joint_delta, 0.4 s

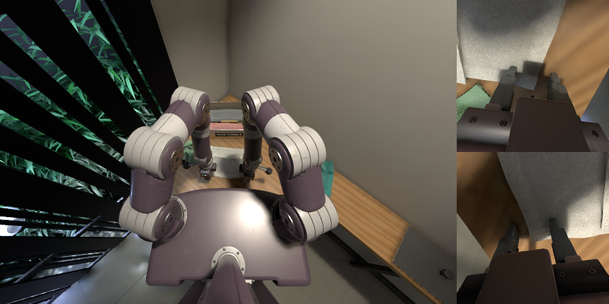R joints -22 49 36 109 1 -15 -65, 297 -96 815, 2 0 -100, 100 -7 2, 49. L joints -19 44 44 102 1 -11 -76, 309 105 815, 1 0 -100, -100 7 -1, 49. Torso joints 802. Base. Head 0 63. Camera 4 0 1658, 45 0 -89, 0 -100 0

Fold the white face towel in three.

R501500497499494510505456 L501500498499489508509452 B500500500
